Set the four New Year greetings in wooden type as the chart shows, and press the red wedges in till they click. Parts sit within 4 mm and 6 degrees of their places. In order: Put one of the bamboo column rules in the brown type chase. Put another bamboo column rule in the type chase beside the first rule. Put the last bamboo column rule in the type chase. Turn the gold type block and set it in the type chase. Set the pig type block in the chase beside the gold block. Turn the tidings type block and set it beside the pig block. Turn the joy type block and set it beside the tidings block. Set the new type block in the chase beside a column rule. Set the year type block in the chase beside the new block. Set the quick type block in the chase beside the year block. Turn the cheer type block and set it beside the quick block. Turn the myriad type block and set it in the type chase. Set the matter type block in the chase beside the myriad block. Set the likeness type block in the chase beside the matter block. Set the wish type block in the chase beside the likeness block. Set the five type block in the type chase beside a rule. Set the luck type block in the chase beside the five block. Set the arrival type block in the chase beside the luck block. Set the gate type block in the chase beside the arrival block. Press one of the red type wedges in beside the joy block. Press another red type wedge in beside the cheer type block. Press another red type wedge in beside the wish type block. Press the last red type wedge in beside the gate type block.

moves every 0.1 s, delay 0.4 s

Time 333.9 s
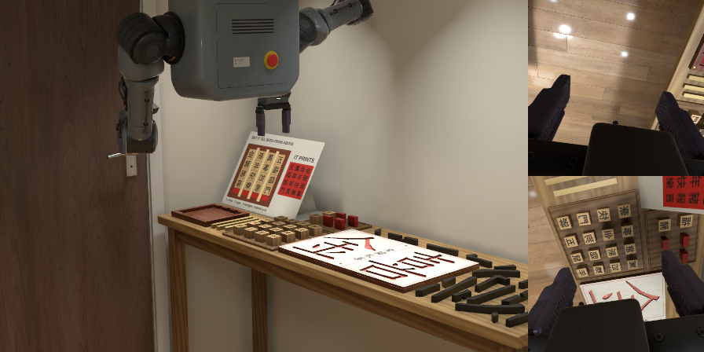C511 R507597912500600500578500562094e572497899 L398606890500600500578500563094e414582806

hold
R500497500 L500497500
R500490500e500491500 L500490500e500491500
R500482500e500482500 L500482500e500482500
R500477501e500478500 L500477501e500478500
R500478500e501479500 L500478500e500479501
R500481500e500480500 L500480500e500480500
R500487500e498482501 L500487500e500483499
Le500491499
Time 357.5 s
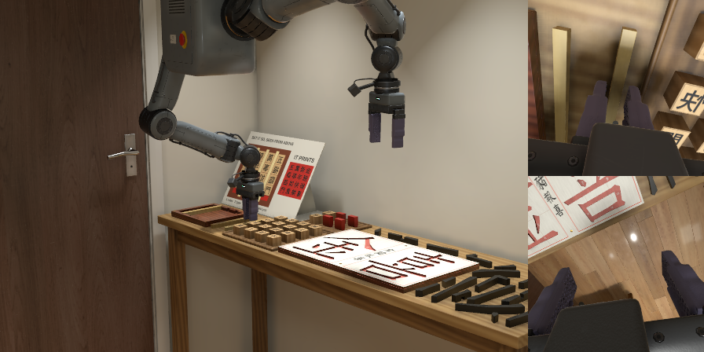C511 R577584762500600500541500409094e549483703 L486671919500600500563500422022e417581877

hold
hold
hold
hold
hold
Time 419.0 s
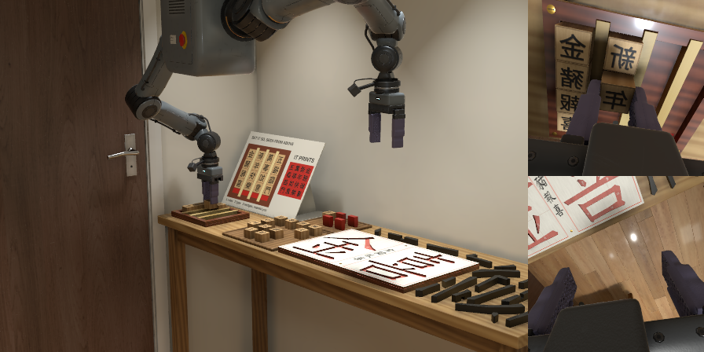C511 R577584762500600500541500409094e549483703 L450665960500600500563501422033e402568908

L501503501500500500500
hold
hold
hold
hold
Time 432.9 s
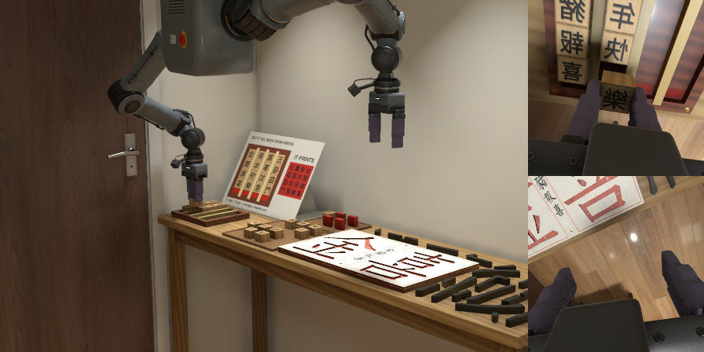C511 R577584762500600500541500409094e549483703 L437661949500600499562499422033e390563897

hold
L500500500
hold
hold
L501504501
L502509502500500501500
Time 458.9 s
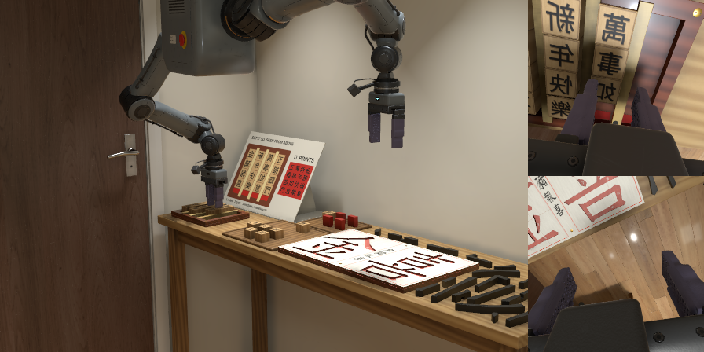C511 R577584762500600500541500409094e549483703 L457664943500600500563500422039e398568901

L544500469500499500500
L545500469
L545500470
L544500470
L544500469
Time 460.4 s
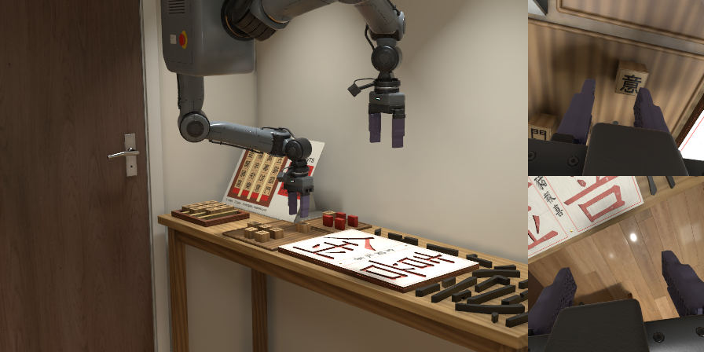C511 R578584762500600500541500409094e549483703 L528663896500600500564500423044e443586891

hold
hold
L500504500
L500509500
L500512500
L500513500500500500460
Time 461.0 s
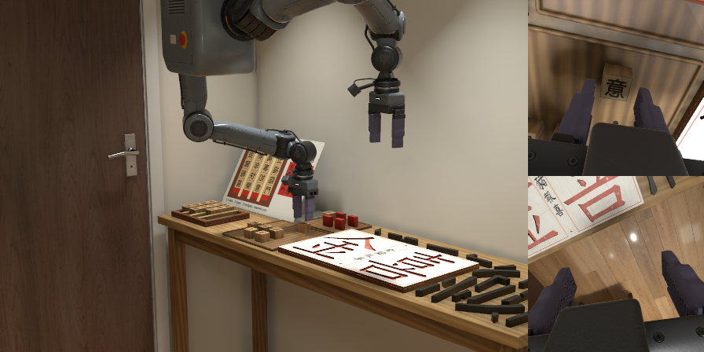C511 R578584762500600500541500409094e549483703 L530665894500600500564500423044e447585892

L500510501500500500460
L500505500500500500460
hold
hold
L500500500500500499463
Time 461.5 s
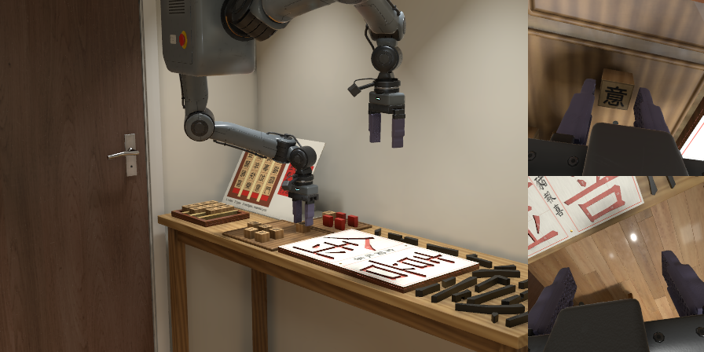C511 R578584762500600500541500409094e549483703 L530670894500600500564500423044e448585895

Le501500504
hold
hold
L500493500
L499484501
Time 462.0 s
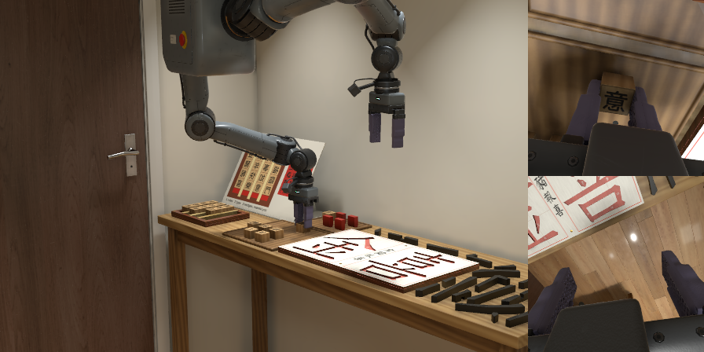C511 R578584762500600500541500409094e549483703 L530671894500600500564500423033e448585896

L494474503
L485469507
L470478516500500501500
L458491523
L453498526e467497495
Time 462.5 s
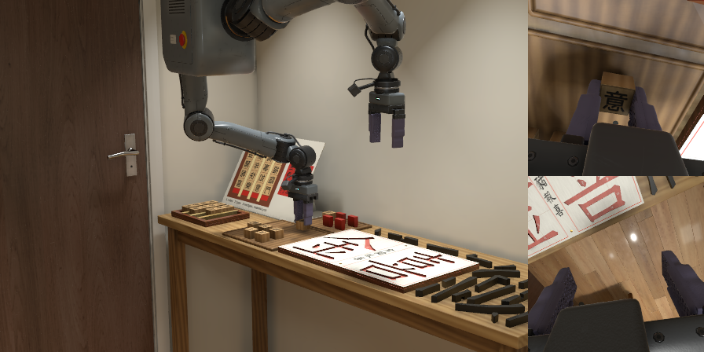C511 R578584762500600500541500409094e549483703 L530667894501600500564500423033e447585895

L453500526
L454500526
L453501524
L454501525500501500500
L454500526
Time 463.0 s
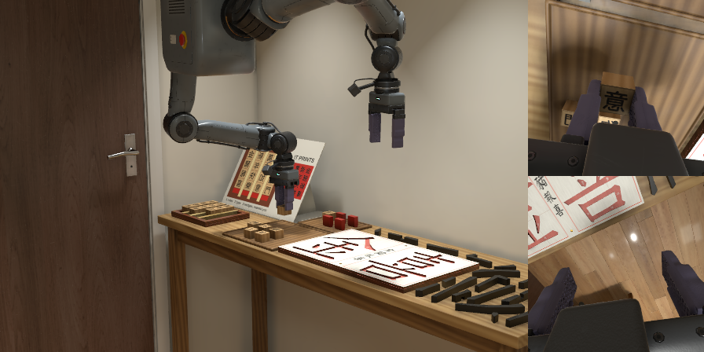C511 R577584762500600500541500409094e549483703 L512658903500600500564500423033e432585886

L453500526
L454500525
L454500525
L454500525
L454500525500501501500
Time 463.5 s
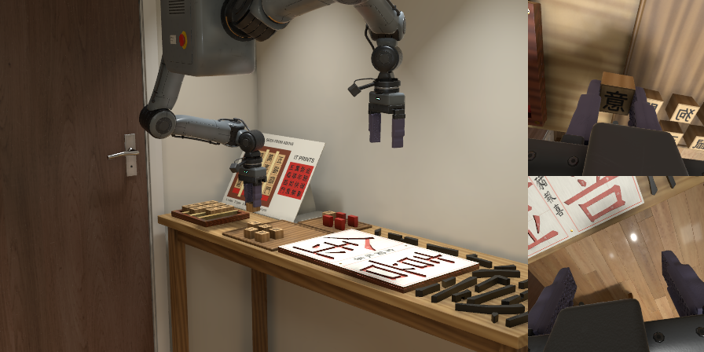C511 R578584762500600500541500409094e549483703 L486658917501600500563499423033e414580885

L454501525
L457505524
L463509521
L478514514
L492516507
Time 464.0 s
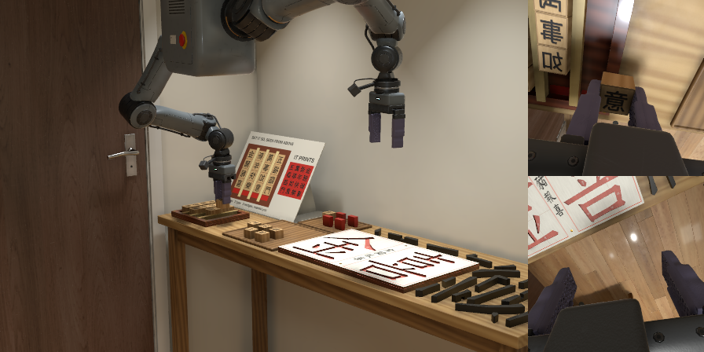C511 R577584762500600500541500409094e549483703 L460658931500600500563500422033e399572888

L500512502
L500505501
L500501500
hold
hold
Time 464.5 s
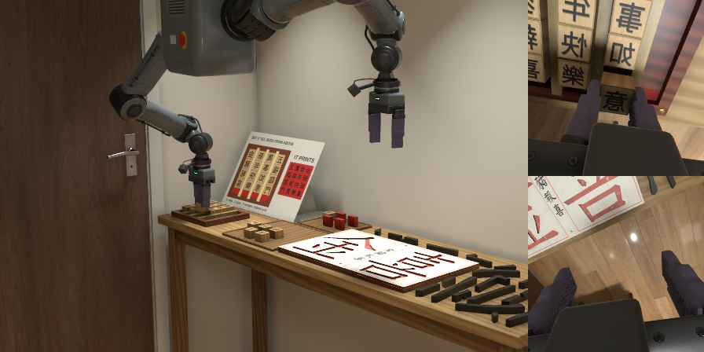C511 R577584762500600500541500409094e549483703 L444664940500600499562500422033e392567892

hold
L501505501
L502510502
L502511502
L502509502500500499510
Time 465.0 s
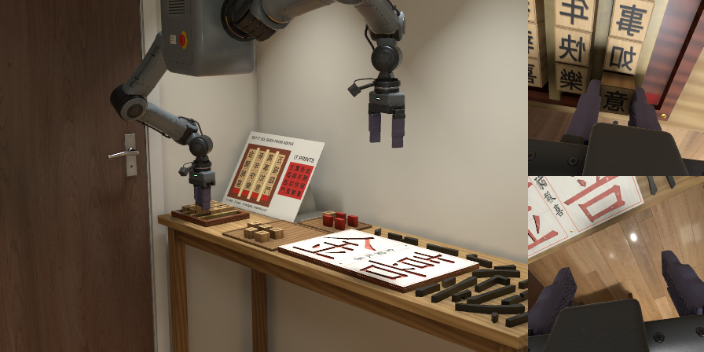C511 R578584762500600500541500409094e549483703 L445665940500600500563500422033e393567892

L501506501500500500506
L501503501
hold
hold
hold
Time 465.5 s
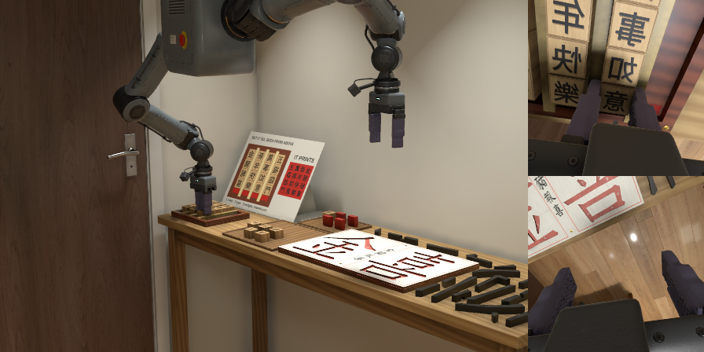C511 R578584762500600500541500409094e549483703 L445670941500600499563499422033e394568893

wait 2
L500492500
L501484498500500499505
L506477491
L512474481
L521482469
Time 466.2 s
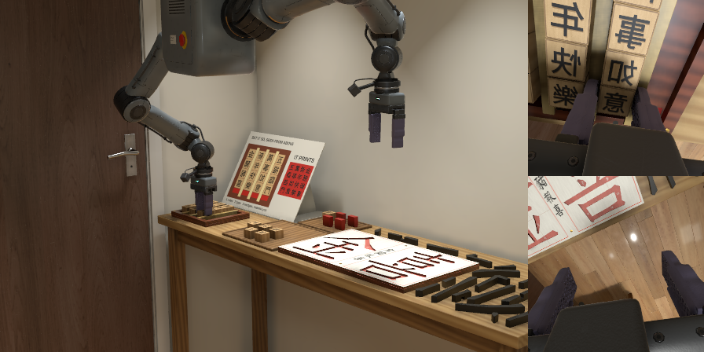C511 R578584762500600500541500409094e549483703 L446670941500600500563500422039e395568893

L526493459
L529499454500499501500
L530500455
L530500456
L529500456
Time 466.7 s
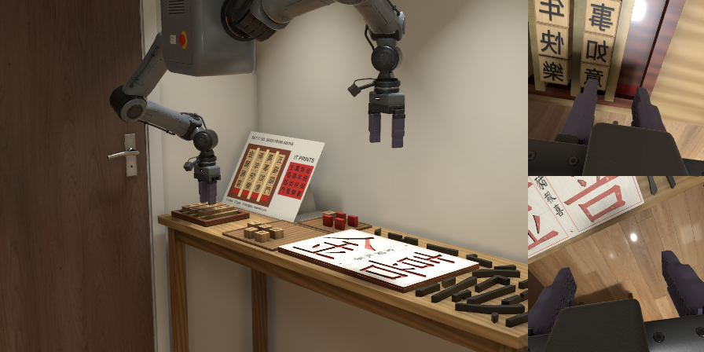C511 R577584762500600500541500409094e549483703 L451659933501600500563500422044e393568888

L529500455
L529500455500500499500
L530499456
L528500457
L526503460500499500500
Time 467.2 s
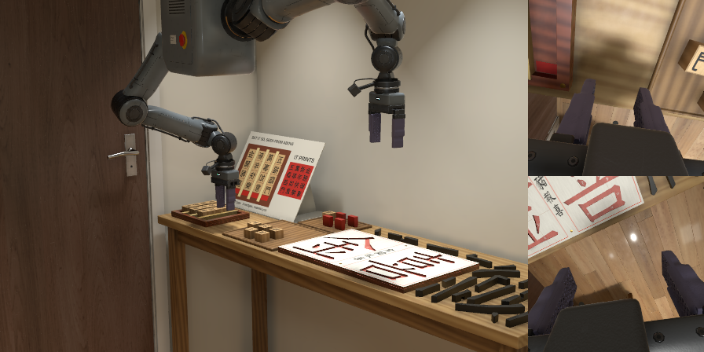C511 R577584762500600500541500409094e549483703 L468659908499600500563500423044e396570878

L522507466
L514511478
L506513490
L502510497
L501505499
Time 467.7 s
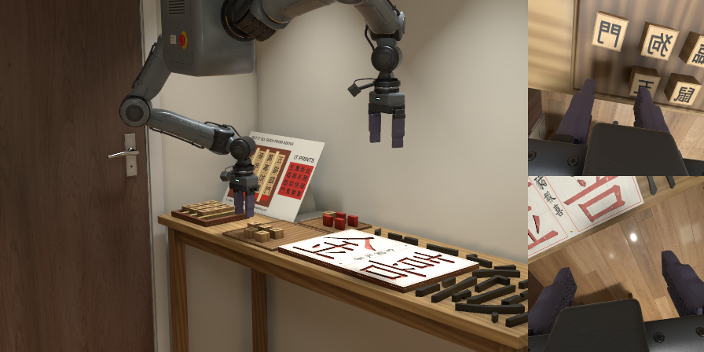C511 R578584762500600500541500409094e549483703 L484659884500600500564501423044e400573887

hold
hold
hold
hold
L500504500
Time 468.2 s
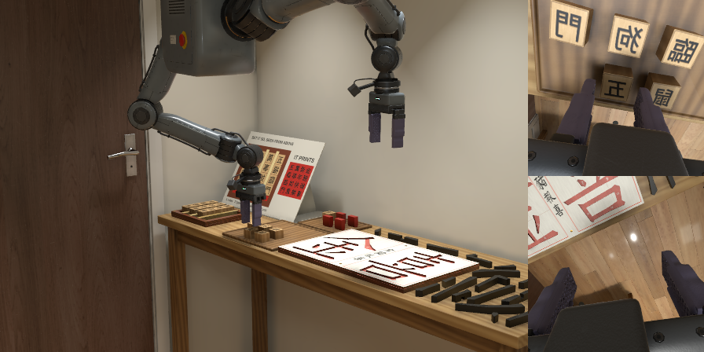C511 R578584762500600500541500409094e549483703 L488665878500600500564500423044e406576891

L500509500e504501505
L500512500e505501506
L500513501500500500460e505502504
L501509500499500500460e504502502
L500504500499500500460e501501501
L500502500
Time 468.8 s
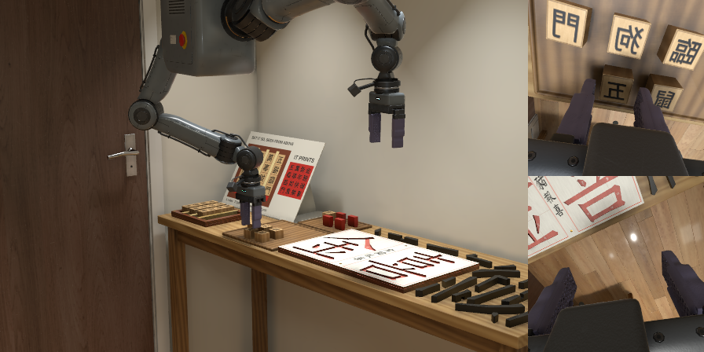C511 R577584762500600500541500409094e549483703 L488666878500600500564500423044e406576892

L500501500500500500467
hold
hold
hold
hold
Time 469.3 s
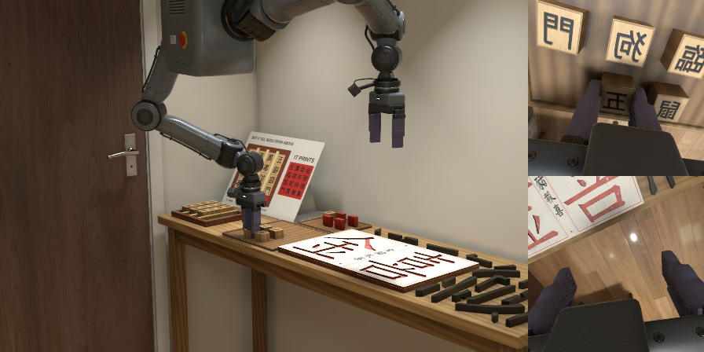C511 R578584762500600500541500409094e549483703 L488671878500600499564500423033e408577893

L499495500
L499487501
L498478508
L496474519
L493482534
L490493544
L489499548501501500500
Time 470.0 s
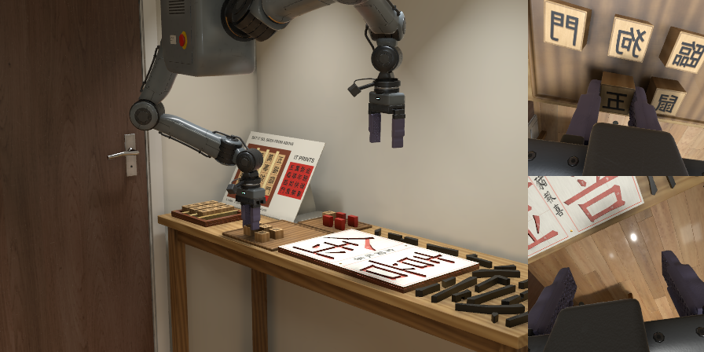C511 R578584762500600500541500409094e549483703 L488667879500600499564499423033e407576893

L489500550
L489500550
L489500548
L489500548
L489500549e521509510
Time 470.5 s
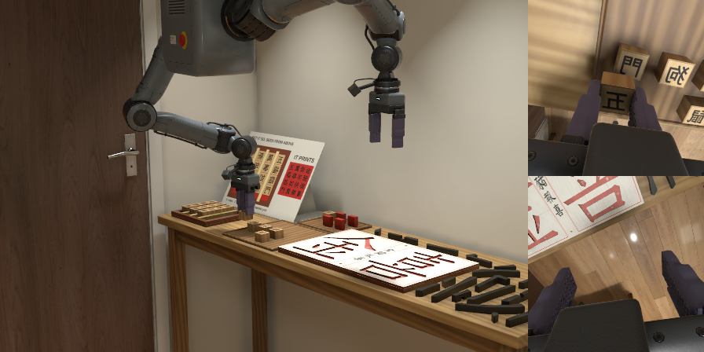C511 R578584762500600500541500409094e549483703 L483660897500600499563499423033e403575880

L489500549500501501500e520508519
L490500549
L491503544500500500500
L493506536
L496508523
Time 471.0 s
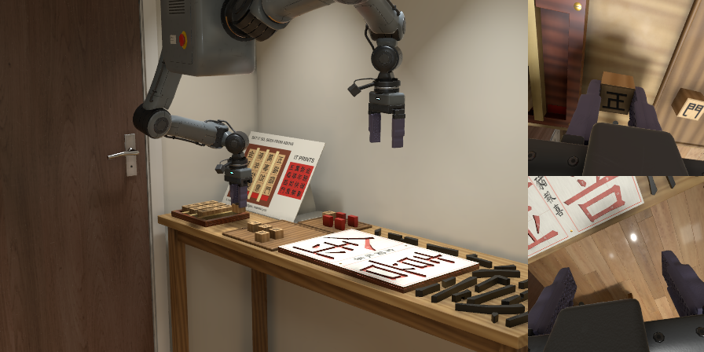C511 R577584762500600500541500409094e549483703 L476660927500600500563499422033e413580878

L500509511
L500508503
L500504501
hold
hold
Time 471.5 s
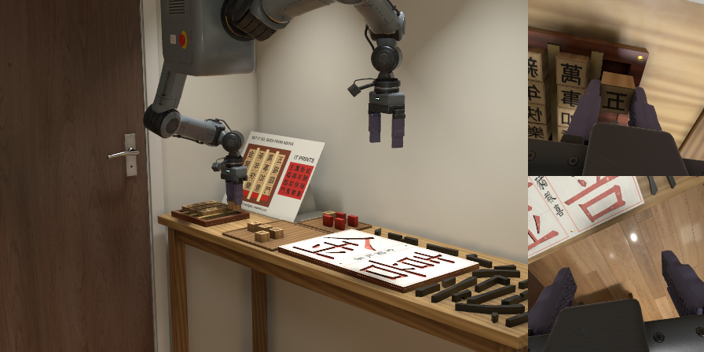C511 R577584762500600500541500409094e549483703 L472663946500600499563499422033e419581891

L501505501
L502510501
L502510501
L502509502500500500510
L501506501500500500506
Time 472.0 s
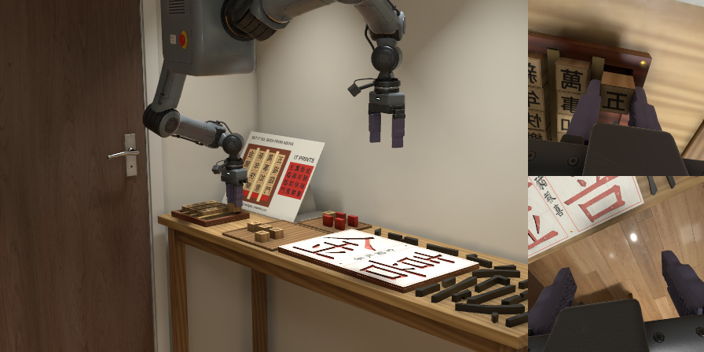C511 R578584762500600500541500409094e549483703 L472665947500600500563500422033e418581892

L501502501
L501501500
hold
hold
hold
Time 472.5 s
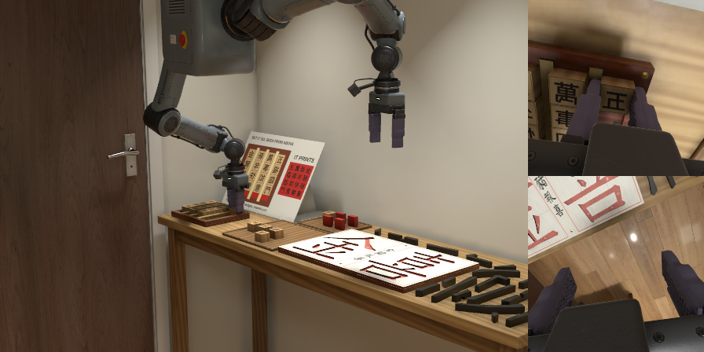C511 R578584762500600500541500409094e549483703 L473670948500600500563500422038e418580895

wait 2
L500493500
L502485498500500500511
L512482488
L524483476
L532490467
L536497463
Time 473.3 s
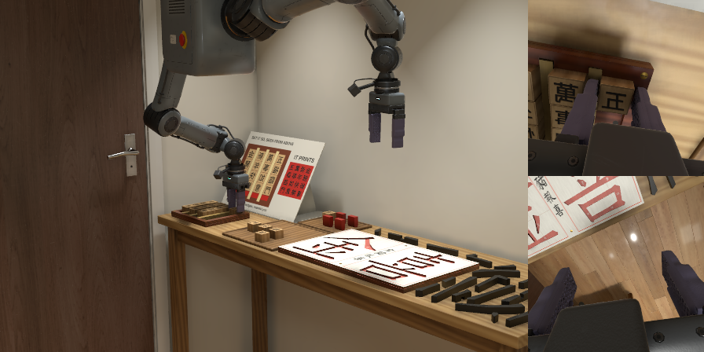C511 R578584762500600500541500409094e549483703 L473670948500600500563500422039e418580894

L537500462500501500500
L537500462
L537500462
L538500462
L539500463500501500500
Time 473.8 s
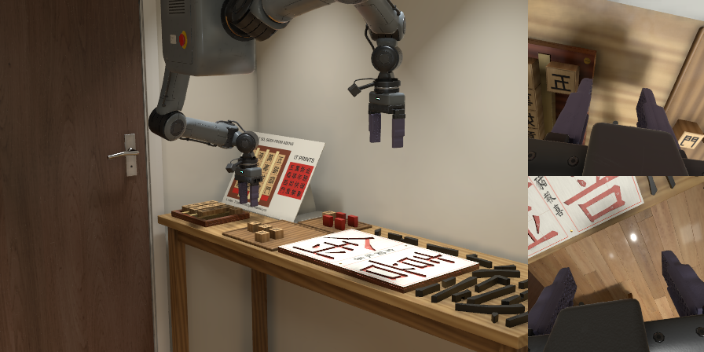C511 R578584762500600500541500409094e549483703 L487662934500600500563500422050e424583886

L540500466
L544500476500501500500
L549499487
L550499503
L547500517
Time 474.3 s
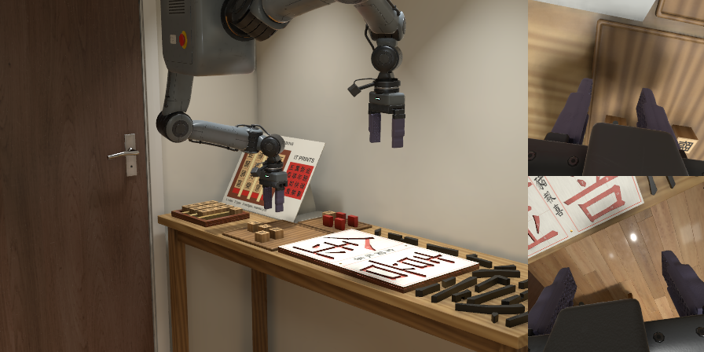C511 R577584762500600500541500409094e549483703 L508662913500600500562500421050e430585885

L543500529500501499500
L540499535
L535500536500501500500
L531501533e539484526
L524503524
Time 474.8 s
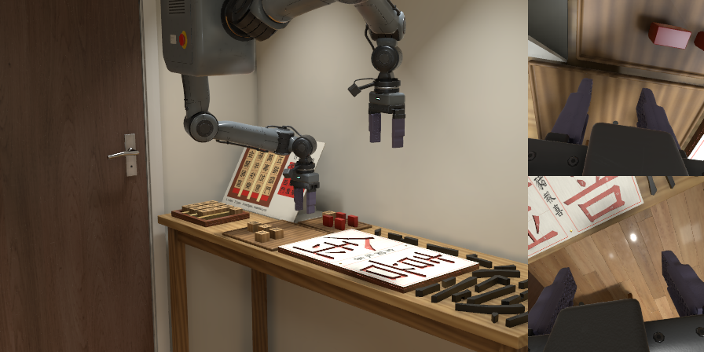C511 R578584762500600500541500409094e549483703 L534662910500600500561500421050e452585891

L516505516
L507506506
L502504502
L499502500
hold
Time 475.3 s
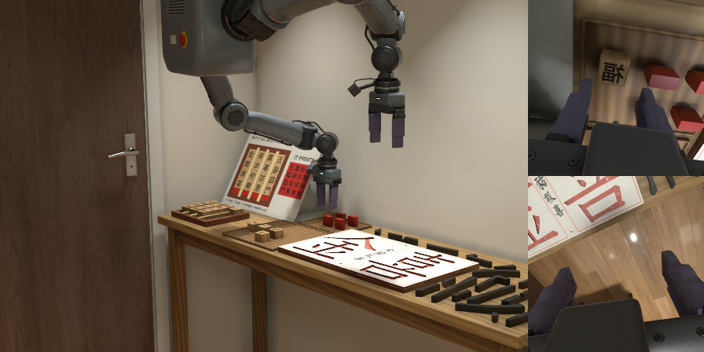C511 R578584762500600500541500409094e549483703 L553663928500600500560500420050e474578904

hold
L499504500
L499509501
L499513501
L500513500500500500460
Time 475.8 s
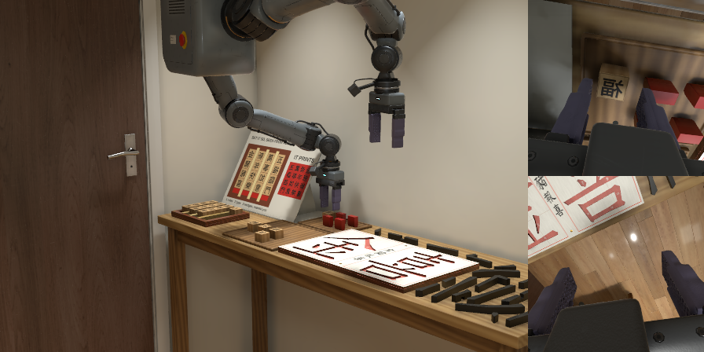C511 R577584762500600500541500409094e549483703 L555665930500600500560500420050e477576906

L501509499500500500460
L501504499500500499460
L500502500
L499501500500500500460
hold
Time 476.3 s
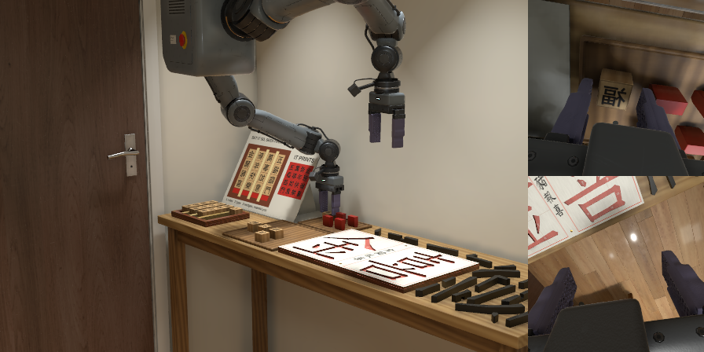C511 R577584762500600500541500409094e549483703 L554670930500600500560500420050e479575907

hold
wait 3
L499494500
L498486499
L495476495
L489470488
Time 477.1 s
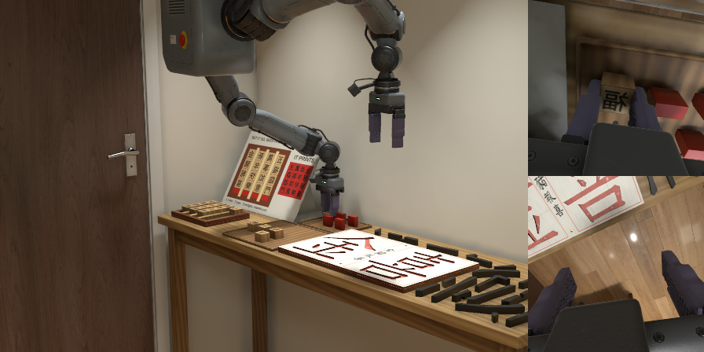C511 R578584762500600500541500409094e549483703 L555671930500600500560500420033e479575907

L478479476
L468492467
L463499463500499501500
L461500467
L457500477
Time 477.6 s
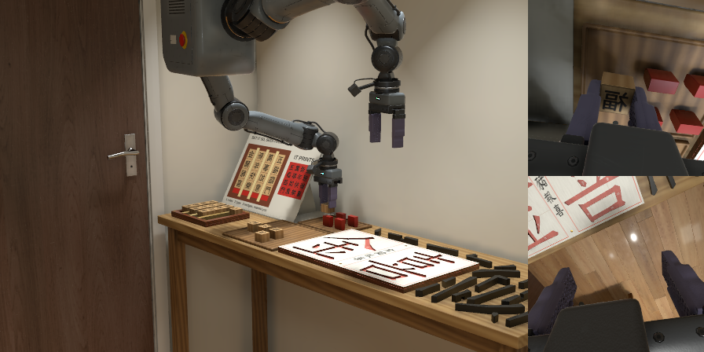C511 R578584762500600500541500409094e549483703 L552661927501600500560500420033e472579903

L452501488499499500500
L450501501
L452501511
L454500520e470496492
L456500524
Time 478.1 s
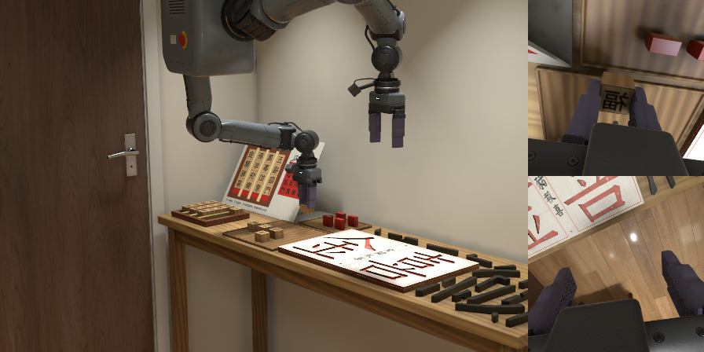C511 R578584762500600500541500409094e549483703 L534659911500600500560500420033e449586889

L456500527500499500500
L456501526
L456501526
L457500527
L457500527500499501500
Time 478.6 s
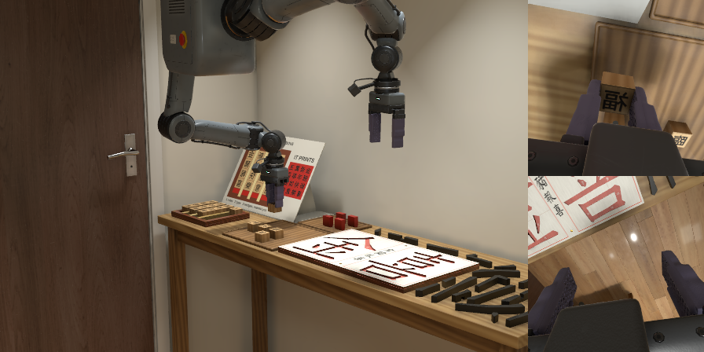C511 R578584762500600500541500409094e549483703 L505659917501600500561500421033e430585882

L458501526e487496505
L461504525e483495511
L466507523
L479512514
L492514507
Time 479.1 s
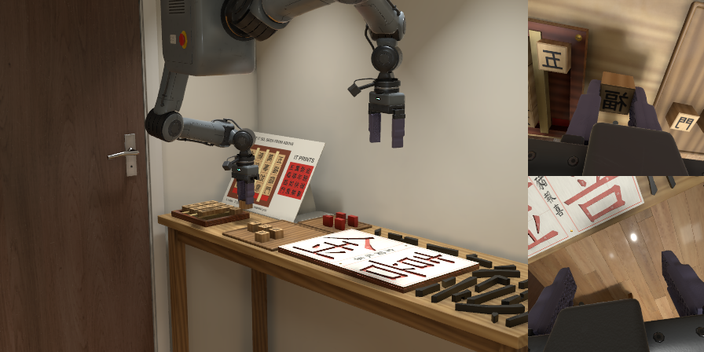C511 R578584762500600500541500409094e549483703 L480659932500600499562499422033e422583878

L499510503
L501504501
hold
hold
L500500500
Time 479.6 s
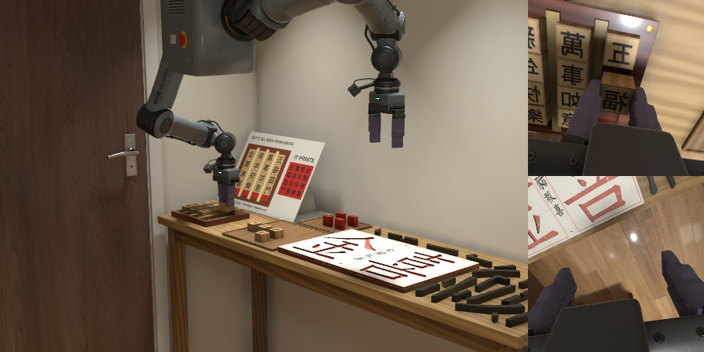C511 R577584762500600500541500409094e549483703 L465664941500600499563500422033e414580884

hold
L500501500
L501505501
L502509502
L503510502
L502509502501500500510
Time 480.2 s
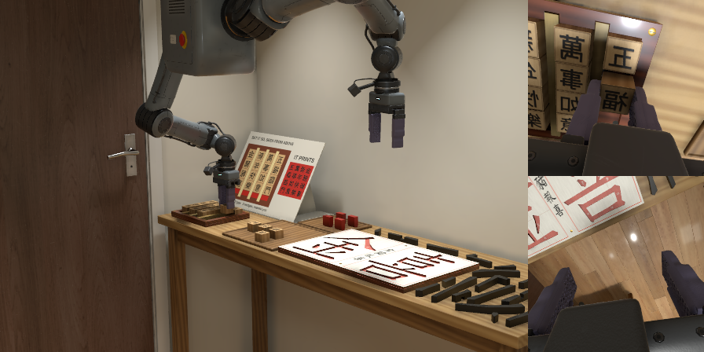C511 R578584762500600500541500409094e549483703 L466665941500600500562500422033e413580885

L501506501501500500506
L500503501
hold
hold
hold
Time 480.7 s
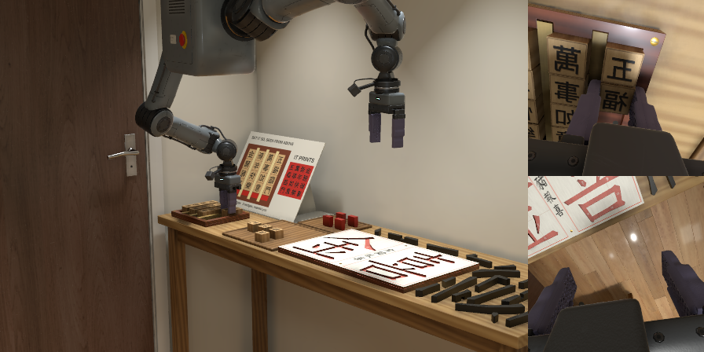C511 R578584762500600500541500409094e549483703 L467670942500600500562500422033e413579887

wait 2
L500492500
L501484498500500500505
L507477489
L514474478499500500500
L521483466
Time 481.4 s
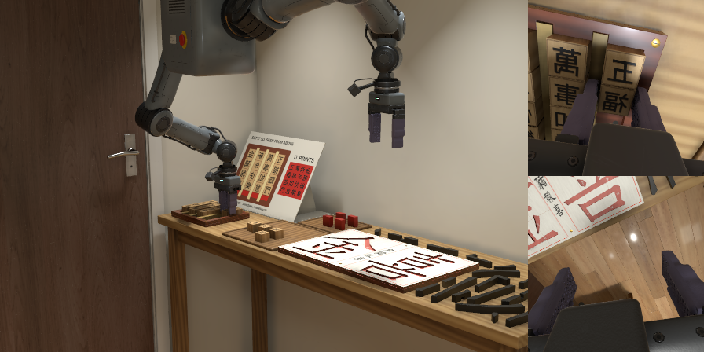C511 R578584762500600500541500409094e549483703 L467670942500600500563500422039e413579888

L525494458500500500500
L527499454
L528500454500501500500
L529500454
L528500453
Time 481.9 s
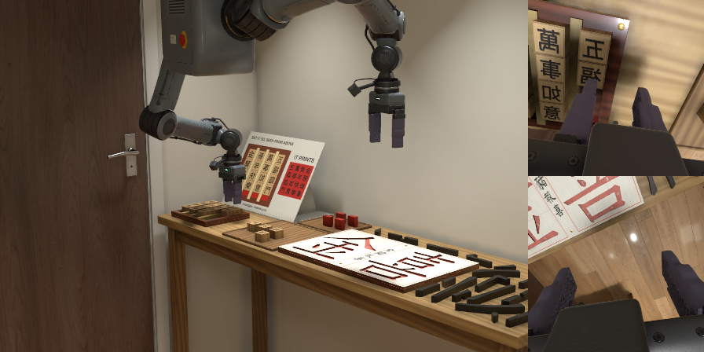C511 R578584762500600500541500409094e549483703 L473659933500600500562500422044e417581878

L528500454
L528500454
L528500454499501500500
L528501454
L526503458500501499500
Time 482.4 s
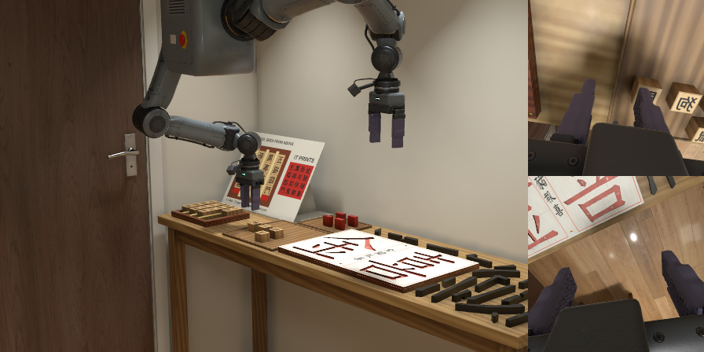C511 R577584762500600500541500409094e549483703 L488659908500600500562500421044e412579876

L522506464
L514511477
L507513489
L502509497
L500505499
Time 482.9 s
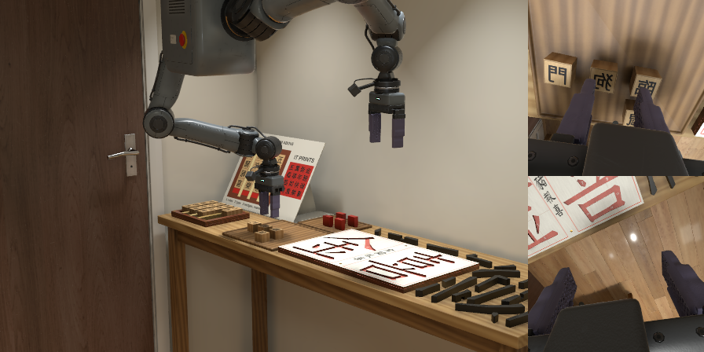C511 R578584762500600500541500409094e549483703 L504660883500600500561500421044e418581885

hold
hold
hold
L500504500
L500509500e505501506
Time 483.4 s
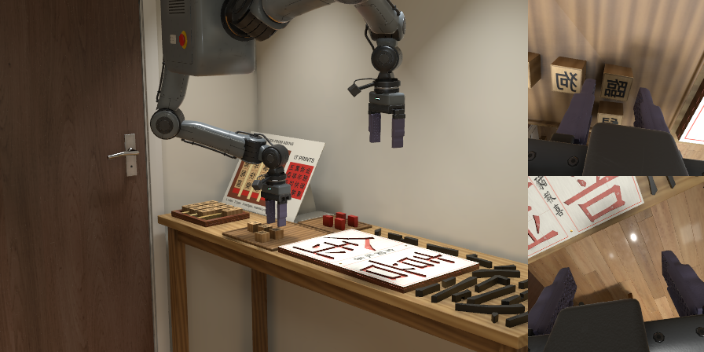C511 R578584762500600500541500409094e549483703 L508665876500600500561500421044e423583889

L500512500
L500513500500500500460
L499510500500500500460
L500504500500500500460
L500501500
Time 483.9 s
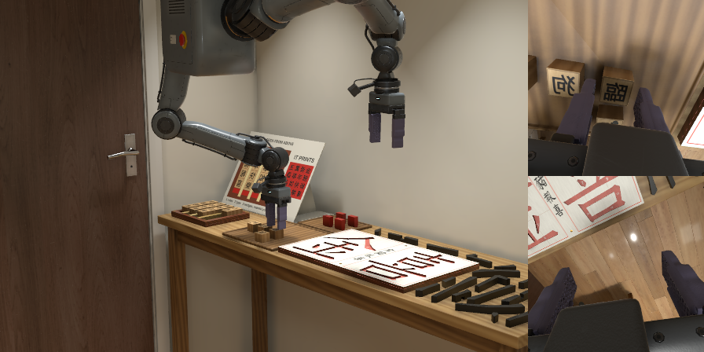C511 R578584762500600500541500409094e549483703 L508667876500600500561500421044e424583890

hold
L500500500500500500463
hold
hold
hold
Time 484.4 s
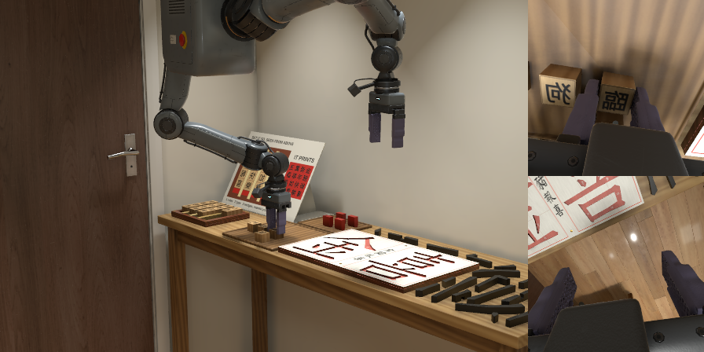C511 R578584762500600500541500409094e549483703 L508671876500600500561500421034e426583891

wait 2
L500493500
L499484502
L492478509
L484476519
L474484531
L468494538500499500500
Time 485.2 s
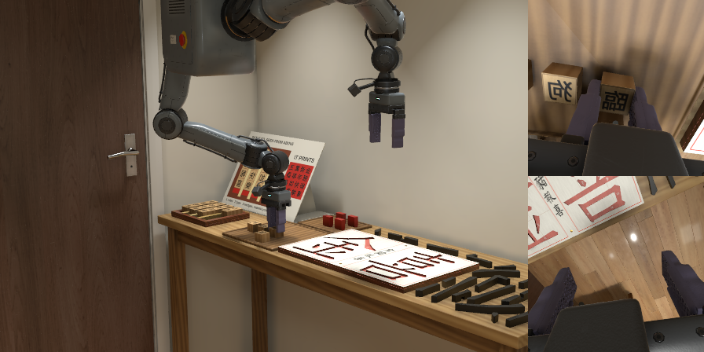C511 R578584762500600500541500409094e549483703 L508668876500600500561500421033e425583891

L466499541
L467500542e482492489
L467500542e487494490
L466500542500499501500e491495489
L466501540e494496491
